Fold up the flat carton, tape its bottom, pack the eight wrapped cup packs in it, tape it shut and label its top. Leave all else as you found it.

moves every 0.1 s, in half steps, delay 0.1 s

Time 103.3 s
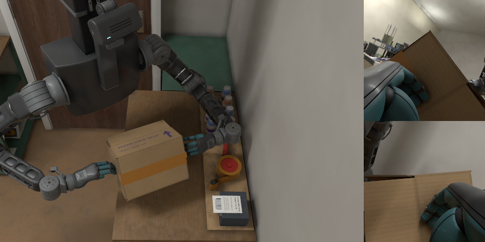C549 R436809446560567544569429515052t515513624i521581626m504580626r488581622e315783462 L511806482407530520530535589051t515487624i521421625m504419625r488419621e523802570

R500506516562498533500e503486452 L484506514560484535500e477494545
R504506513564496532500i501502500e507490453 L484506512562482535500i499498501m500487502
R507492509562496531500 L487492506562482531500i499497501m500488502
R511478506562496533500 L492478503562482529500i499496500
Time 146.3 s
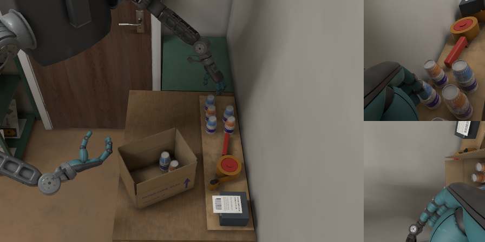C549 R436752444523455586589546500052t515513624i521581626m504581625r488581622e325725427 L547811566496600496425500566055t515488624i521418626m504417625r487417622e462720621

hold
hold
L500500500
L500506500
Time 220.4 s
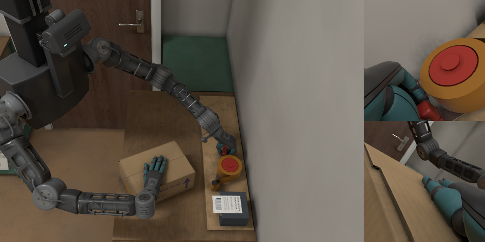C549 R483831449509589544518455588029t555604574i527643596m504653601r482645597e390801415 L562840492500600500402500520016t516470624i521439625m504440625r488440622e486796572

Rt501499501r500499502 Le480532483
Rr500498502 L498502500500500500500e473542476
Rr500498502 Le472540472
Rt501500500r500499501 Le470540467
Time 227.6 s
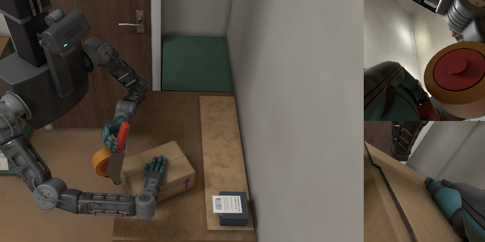C549 R483832449510589545517454587028t550605575i526644596m504654602r482645597e390801415 L449775447544500410583539540016t515472625i522441625m504440625r488439621e456822581

Rt502499500i500497503 L516528472529506442500e592444477
Rt501499500i500498502m500496505r501498502 L517506480535512428500
Rt503499500i499497502r501498503 L513502496535518426500i497520491
Rt502499500i499496503m500497504r501498502 L509500505535518424500t502466484i497524489m501508496
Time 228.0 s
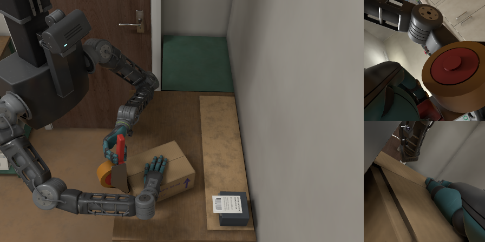C549 R483832449510589545517454587028t550605574i527644597m504654602r482645598e390801415 L451783442541499409591501541015t519470625i522438626m504440625r488442620e471812579

Ri499496504m500496504 L507498505531516424500t498468485m501509496
Rt501499501i499495505m499495505r500499501 L504494503525510437500t496470486i503524491m501508497r500500501e546438472
Rt501500501m499495505r500498502 L506494503517506456500t493471487
Rm499496504 L502494502509502477500t489473487m501506497
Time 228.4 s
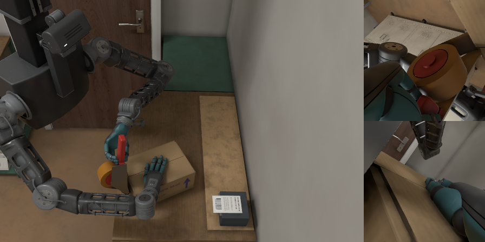C549 R483832449510589545517454587028t550605574i527643597m505653603r483645598e390801415 L452783443531500405582449526011t527464623i515435626m504442624r488445619e487793574

Ri499496505m499497503 Lt486474488i505527490r500501500
Rt500499500 Lt484474488m501505498
Rt498500500m500497502 L502500502t483474488i505526491
Rt501499500i500497504m500497502r501499501 Lt481474487r500501500
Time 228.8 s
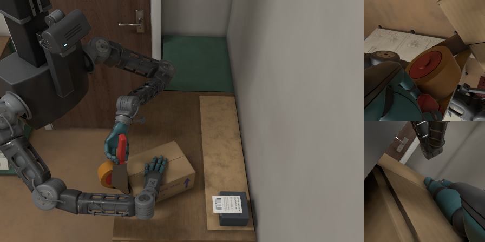C549 R483832449510589545517454587028t551605575i526643597m504653603r482644598e390801415 L452783443530500404577440524010t529463623i515433626m504442624r488445620e489790573

Rt503499500i500497503m500497501 L502500500506496501500
Rm500498500 L500498500512492502500
Rm500499499
Rm500497501 L500498502506496499500t480474487i504528490m500505498r500501500
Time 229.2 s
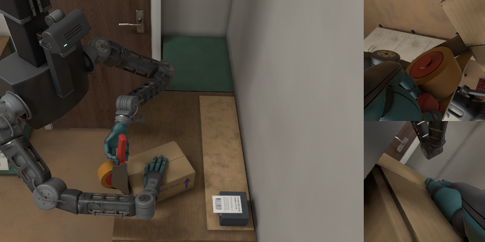C549 R483832449510589545517454587028t550605574i527643597m504653601r482645597e390801415 L453783443532504405577441524010t528463623i516432627m505442625r488446620e489790571

Rm500501498
Rm500501498r500498502
Rt501499500i500496505m500502497 L506496503500500498500
Rm500500502r500498503 L515480508498500502500
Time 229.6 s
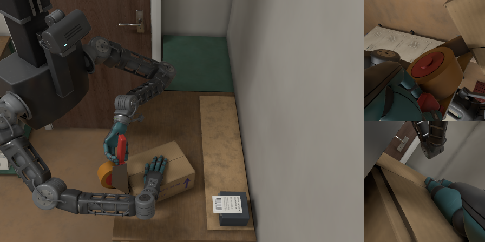C549 R483832449509589544518455587028t551605574i527644596m504654599r483645596e390801415 L452783443533506406577441524010t529463623i518432627m505443624r488447620e489791570

Rt501500500m500500502 L526464514495500509500
Rt501500500r500497503 L538458520491500521500
Rm500498503r500497503 L547464525487500532500
Rt501499501 L551472528484500540500
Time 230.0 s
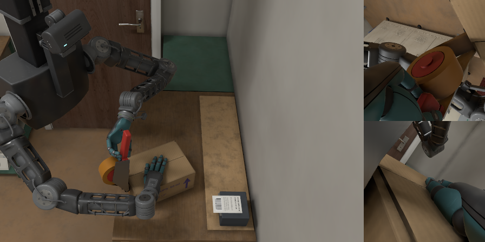C549 R483832449509589544518455587029t550606574i527644596m504655600r482646597e390801415 L456777445532504405583450526010t529463623i518432627m505443624r488447620e490788575

Rm500499502 L551480528482502544500
Rm500499502 L553488528481502550500e472516556
Ri499495505m500498502r500497504 L558496529480500554500e457548544
Rm500499502 L558504529486498542500
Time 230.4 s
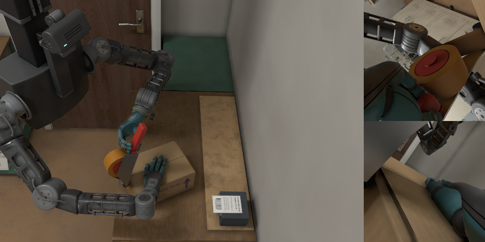C549 R483832449510589544518455587029t550606574i527644596m504655601r482645597e390801415 L466773450530503405594483529011t528463623i520432627m504442625r488447620e486787588

R496512497i499495505m500498502 L555506528490498527500
R499492494492500501500r500498503 L543504522494498513500
R503468482490500503500m501499501r500498502 L530504516497500508500
R511458449485500504500t502500500i500496505m501498502 L523504511
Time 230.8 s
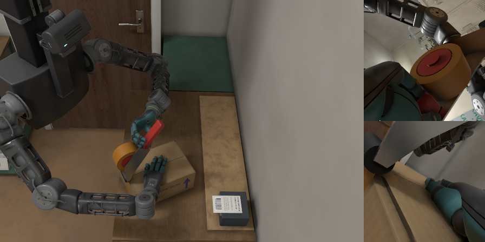C549 R483831449509590543518456588028t550605575i526643597m504654602r482645598e390801414 L476773455530502405595509530012t526464623i520432627m504441625r488447620e479797593

R518462416485500504500t504500500i500500501m501500500r500501499 L525504512500500500500
R513476397486500502500t504499500i501503497m500500499r500502498 L536504517
R497484394486500502500i501504496e512448473 L547504525e496494516
R471488405483500504500m499501499r500502498 L560506533
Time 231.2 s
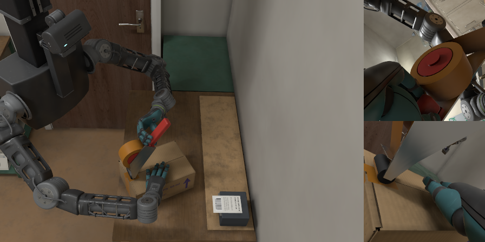C549 R485824434507594535518465592027t554604575i526641601m505653603r482645598e394792411 L482773457529501404595512529013t525464623i520432627m504441625r488447620e476799594

R453488420483500504500r500502497 L571506537
R443490445488500502500 L577506540
R446492468490500503500r500499500 L581506542
R458498498r500499501 L582506544e505488509
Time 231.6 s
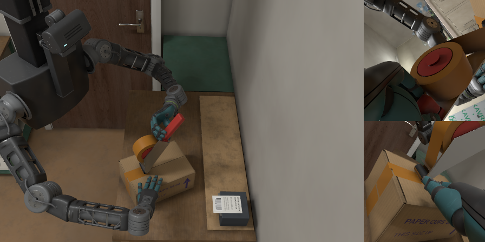C549 R479822418506597525519474595030t555604575i527644597m504654601r482646596e388788403 L493773463529501404595512529013t525464623i520432627m504441625r488447620e475799597

R473502522 L584506545e504494499
R479506547 L582504544e504504488
R481510562 L579506542e504506484
R486524555 L571506537
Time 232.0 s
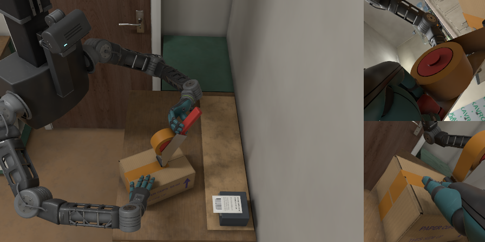C549 R470822420505597522519478596030t555604575i527644597m504654602r482645597e381791400 L512773473529501404595512529013t525464623i520432627m504441625r488447620e475800596

R495536536 L566506534
R500538514 L560508529502500502500e507506479
R499530504 L556510528499500508500e504512472
R498522502i499497503m500497503r500499501 L549512523498498512500
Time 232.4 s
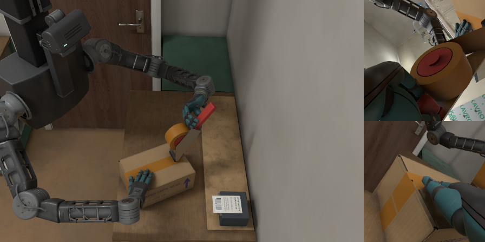C549 R469827428505597523519477595031t555604575i527644596m504656599r482646596e378796402 L526773479529501404595513529013t525464623i520432627m504441625r488447620e476800593

Ri499497503m500496505r500498503 L537510522498496516500
Ri499497503r500497504 L513506508490490539500e474538486
Ri499497503m500496505r500496505 L490504497480482566500
Rm499495506r499498503 L479502491472480579500t485471486i499529488m501508496
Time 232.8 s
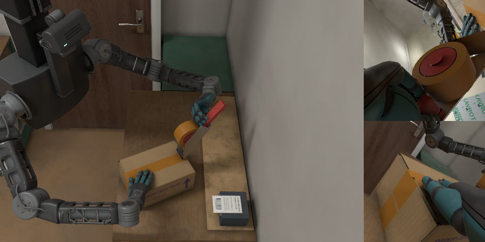C549 R469828428506597525519474595032t555604575i527646594m505657597r483647595e378797402 L534775483530501405592525530013t524465623i521433627m504440625r488447620e475804589

Rm499494507r499497503 L480500495471484573500t488469485i498525489r500504498
L492494499479490547500
R500512502m500494508 L505492505491496521500t497466485i503521491r501509496
Ri499497504m501493508r500495506 L526498514497500506500i502518492m500507497
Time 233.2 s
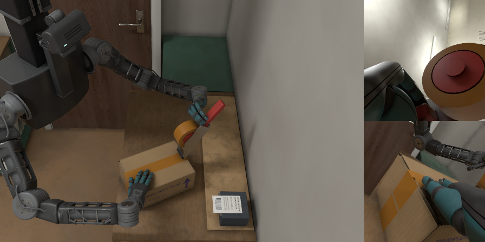C549 R469828428506596526519474595032t555604575i527645594m504657598r482647595e378797402 L531775482541504409561573530016t508472624i518442624m505440625r487439623e463815588

Ri499496504m501492509 L539510522e507502479
Ri499496505m500491510r500494507 L534526519500500502500t503464486
Ri499495505m500491510 L521536511497500506500t509463487i499506498r501514494
Rm500491510r500494506 L505540505492498515500t514463487i498502499
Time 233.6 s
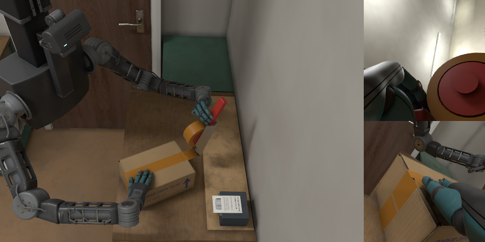C549 R469828428506596526519473595031t555604575i527645595m504656599r482646596e378797402 L537777485541504409559575529013t499473623i523450622m505441625r488434623e463816585

Ri499496505m500491511 L498534500484498526500t515463487r500515494
Rm500490511 L494524499474496539500t515462487i499505498r500513495e446544458
L496518499466494550500t514462486i499508497r500512495e429552435
Ri499496505m500492509r500494506 L496516499463494559500t514463486i499509496e421550430
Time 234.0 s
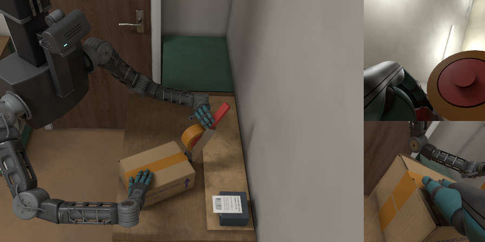C549 R469828428507596526518473594031t555604575i527644596m504655600r482645597e378797402 L538783485541501409546586522015t504473624i522445623m505441625r487436622e457822579

Ri499496505m500491509 L498512500463498563500t517462486i499507497r501512495e431536447
L498506500473500545500t522462486i499504498m499506498
Ri499496504r500494507 Lt527461486i500501500r499512495
Ri499497503m500490510r500495506 Lt531461485r498512495
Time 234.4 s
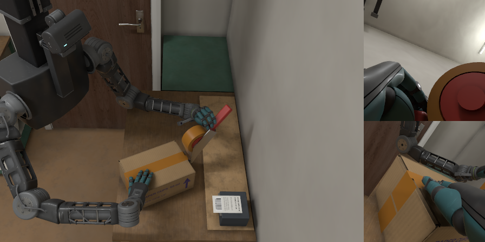C549 R469828429507596526518473594030t555604575i527644597m504655601r482644598e378797403 L538786485544497410511599502011t495472622i521451621m505441625r489430622e444829569

Rm500489511r500494506 Lt532461485m500507497r498514495
Ri499496504r500495505 L496500497t534460484r498515494
L494510497i499500500r498514495
L494522497497500506500r498512495
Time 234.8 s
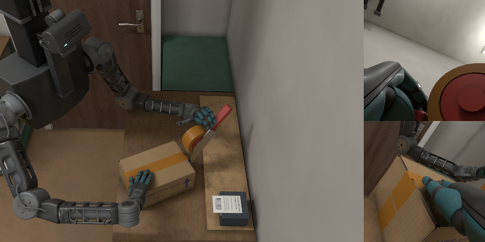C549 R469828429507596527518473594030t555604575i527643597m505654601r482644598e378797403 L538786485544497410510599502011t496472622i521451622m505440625r489429622e444829569

L493530495
Rr500496505 L495528495500502500500
L497516495521502467500
Ri498497503m500489511r500496504 L502500500545504430500e573466541
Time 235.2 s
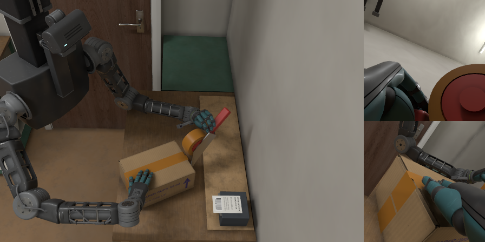C549 R469828429507596527518473594029t555604575i527643597m504654601r482644598e378797403 L538791485544498410514599504012t497472622i520450622m505440625r489429621e443830568

Rr500497504 L525482512553506415500
Rm500489512 L547468525550508420500i500507497
Ri499497504 L558448531537506441500t521462483i500513495m500510496r500507498e601430531
R498512498m500488512r500497503 L552430530524502459500t514466484i499520492m500511495e581434524
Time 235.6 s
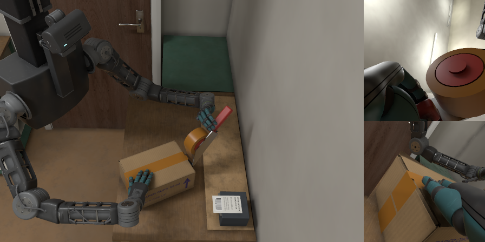C549 R469828428507596527518473594030t555604575i526643597m504655601r482645598e378797402 L544788488541504409566568532015t519468624i521437626m504438626r487438618e461820575

R498482500 L524410516516500470500t507469486i498523491r500503500e558446521
R498448500r500496504 L492394497514500474500e540456520
R498410498i500499500r500499501 L465384479511500479500t503469486r500503500e529464520
R501392496i501502497m500501499r500504496 L454388471510496485500
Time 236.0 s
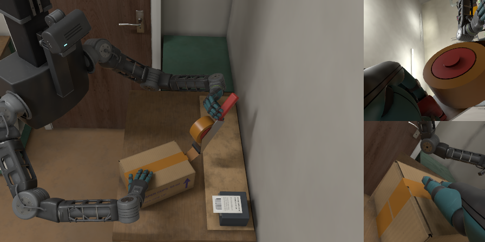C549 R468821429505597524519476595023t555604575i526640601m504644612r483639605e378795402 L547770490542506409579547539014t524468624i522437626m504439625r487441618e474809580

R500424498i501503496m500508493r500505494 L470434467510478497500t502469486
R500470500m500509491 L497490467513456508500
Rm500507493r500503496 L511524465514444514500t500469486r501503500
L515522466514442514500
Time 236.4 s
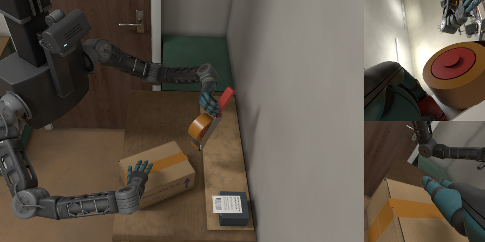C549 R468808428505597522519477595028t555604575i527643597m504651605r483641603e380790399 L543760484559514420570541559015t523468624i522437626m504440625r487441618e475805586

L515516470510452512500t499468486
L511512477507462507500
L507512479505468507500
L507514479505468507500t499468486r501505498e492544444
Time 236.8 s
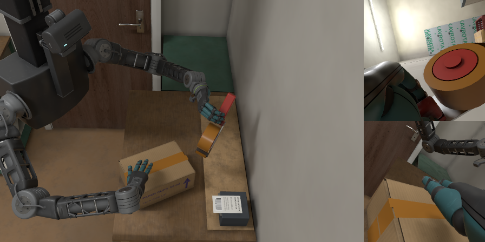C549 R469808428505597522519477595029t555604575i527643597m504654602r483641602e380790399 L547764479580524444545539581015t521469624i521438626m504440625r487441619e477797595

L512516475507464509500e483572407
Re497496495 L518518474508458511500
L518520470512452512500t498467485
L521522467514444514500
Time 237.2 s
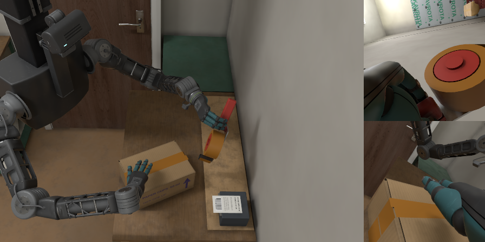C549 R468809428504597522519477596029t555604575i527643597m504654602r483641602e380790399 L549768475589532468520536591015t521469625i521438626m504440625r488441619e475808580

L522526461514440514500
R500500498 L522526459514440514500t498467485r500504499
L522528457516440514500e496482378
L524526457516440514500e522454404
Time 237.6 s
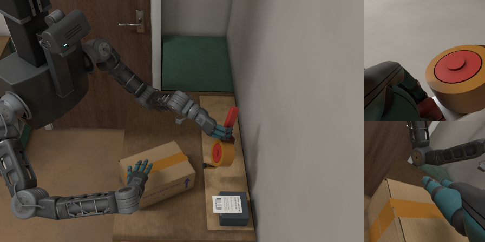C549 R468809428504597522519477596029t555604575i527643597m504654602r483641602e380789399 L554773468591541509479526594015t519470625i521439626m504440625r487441619e471813553

L524526457516440514500t497466485i499520491r501505498e541428423
L528526460516440514500e547410426
L521518469511454510500e533422438
L510506485505476505500i497518492e515458468
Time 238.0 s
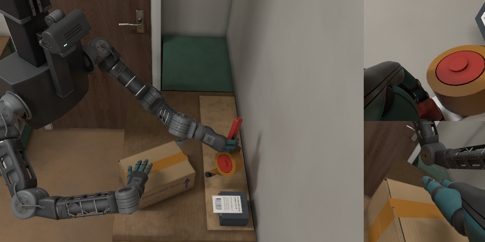C549 R468809428504597522519477596029t555604575i527643597m504654602r483641602e380789399 L558779462574546550440512579015t518471625i523440625m504440625r488440619e477800535

Le503488492
hold
hold
Lt497466485i500519492r501505499
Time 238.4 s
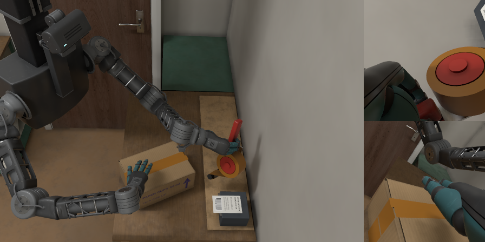C549 R468809428504597522519477595029t555604575i527643597m504654602r483641602e380789399 L558780461570546555435510575015t517470625i520439625m504440625r488440619e479794530

L502498498498500500500
R502500500
R502500498 L502498498
hold
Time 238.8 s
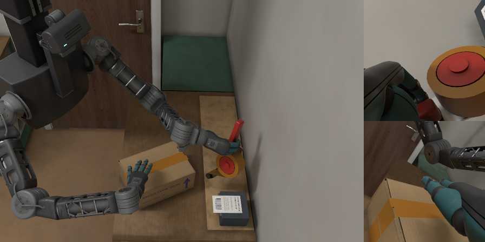C549 R468809428504597522519477595029t555604575i527643597m504654602r483641602e380789399 L559780461570546554435511575016t516470624i521440625m504439625r488439620e479794530

hold
hold
L511526506490480511500e508478487
L524556514481458519500e505464466
L532572519476446525500t497466485r500507497
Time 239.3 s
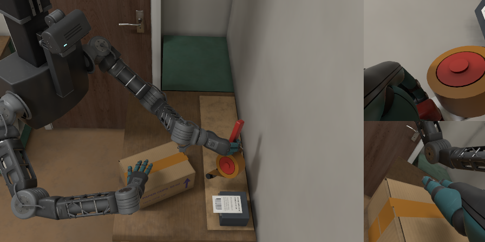C549 R468809428504597522519477595029t555604575i527643597m504654602r483641602e380789399 L559782461567549556432510572016t516470624i521440625m504439625r488439620e479793530

L527570520474446525500
L514562526475450521500
L503552535476456513500
L498546538475458508500
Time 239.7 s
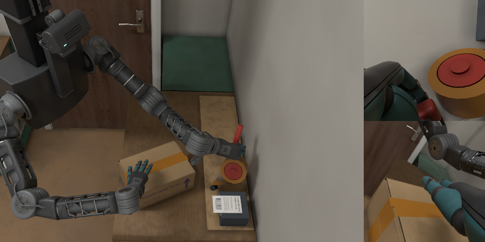C549 R469809428504597522519477596029t555604575i527643597m504654602r483641602e380789399 L563796466534567566409506540016t516470624i521440625m504439625r487439619e478785520

L498546542475460508500
L501550551469470508500
L503556561461480506500
L502562567455484504500
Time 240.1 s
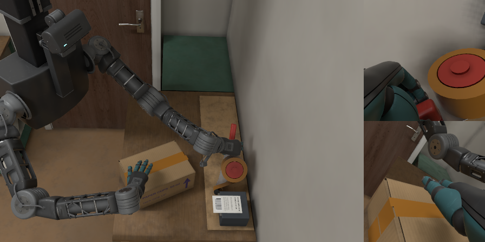C549 R469809428505597522519477596029t555604575i527643597m504654602r483641602e380789399 L563807475512581558401505514016t515470624i521440625m504439625r487439620e478787521

L499562561455486504500
L497562550457488502500e487564575
L496564542459490502500e485556577
L495566536462490500500
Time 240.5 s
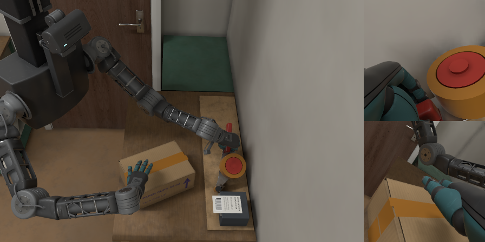C549 R469809428504597522519477595029t555604575i527643597m504654602r483641602e380789399 L562821486504595531400504503016t514470624i521440625m504438626r487437620e476802536

L494566527462490498500
L494558513468492499500
L497546506474494498500
L500532500484498498500t499467486r502510496
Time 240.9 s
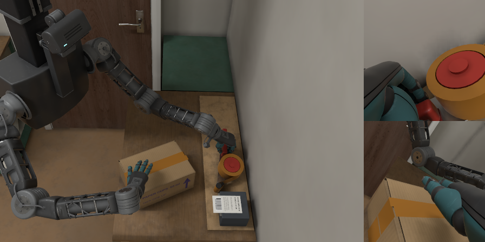C549 R468809428504597522519477595029t555604575i527643597m504654602r483641602e380789399 L561834491502600505400502496016t514470624i521440625m504438626r487436621e470812546

L502524502490498499500t499475491i499514495m501509496r501508497
L500514500t499491498i500504499m500503499r500503499
Lt500500499i500498500m500499500r499498500
Lt500502499i500496500m500496500r500496500
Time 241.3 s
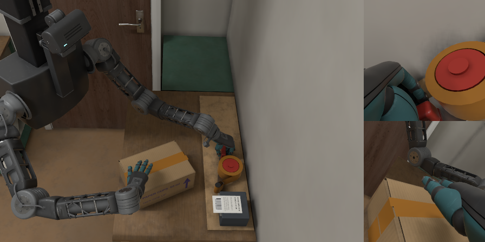C549 R469809428504597522519477595029t555604575i527643597m504654602r483641602e380789399 L561839490502600496400502494016t513471625i521441625m504439625r488437621e467815548

Lt500503499i500494500m500494500r500494500
Lt501512499i500483500m500489499r500485501
Lt502511500i500486500m500488500r500489501
Lt502507500i500491500r500494500
